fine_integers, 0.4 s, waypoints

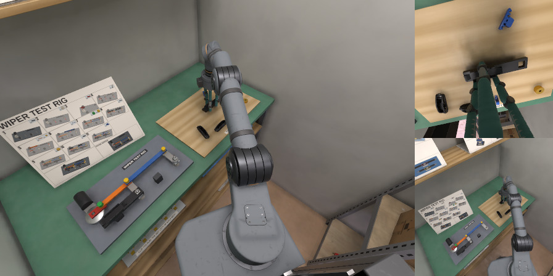R 717 -141 37, 1 0 -100, 86 -51 1, 44. Camera 11 143 733, 57 -21 -79, -35 -94 0
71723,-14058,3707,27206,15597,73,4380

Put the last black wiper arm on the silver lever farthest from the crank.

66589,-8771,7172,27189,15610,44,3500
